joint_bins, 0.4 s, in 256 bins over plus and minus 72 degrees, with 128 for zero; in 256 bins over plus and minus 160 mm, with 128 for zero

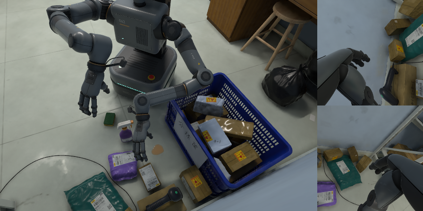R joints 103 31 -66 67 -110 85 -122, 617 90 566, 0 0 -100, 100 0 0, 96, tips 17 -13 122, 29 106 124, 6 107 125, -18 107 121. L joints 36 58 -49 108 8 -78 50, 645 302 350, 19 50 -84, -97 0 -22, 96, tips 17 18 119, 30 -112 120, 6 -113 121, -19 -113 117. Torso joints 49. Camera 930 438 1186, -53 -17 -83, -38 93 5

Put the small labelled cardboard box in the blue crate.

128 128 128 128 128 128 128 255 128 128 128 128 128 128 128 128 128 128 128 128 121 132 124 117 138 166 110 255 128 128 128 128 128 128 128 128 128 128 128 128 128
